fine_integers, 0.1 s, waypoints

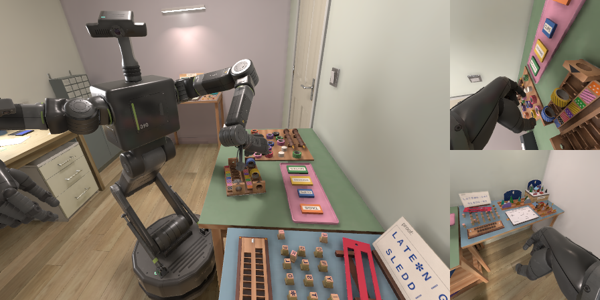R 380 -415 283, 12 46 -88, 97 -26 0, 21, tips 15 21 125, 15 71 125, 6 43 75, -10 40 66, -21 39 60. L 439 233 125, -49 51 -70, -73 -68 1, 35, tips 15 -13 125, 15 -81 126, 6 -44 74, -10 -40 66, -21 -39 60. Base. Camera 847 -412 547, -59 66 -46, 76 64 -6
38024,-41451,28277,-22128,-16961,-5510,2096,1453,2136,12488,1537,7148,12510,633,4317,7464,-980,3992,6633,-2147,3912,5998,43920,23300,12513,-24327,10620,10226,3464,1456,-1260,12453,1500,-8073,12562,638,-4375,7417,-968,-4014,6592,-2121,-3851,5952,0,0,0

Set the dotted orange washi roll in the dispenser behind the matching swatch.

38005,-41392,28355,-22182,-17035,-5474,2068,1438,2150,12488,1553,7115,12524,630,4318,7474,-982,3995,6645,-2123,3911,6023,39833,29607,11960,-25671,12141,8035,3527,1472,-1180,12453,1504,-8131,12583,641,-4382,7333,-974,-4008,6553,-2093,-3855,5957,-12,-8,-2
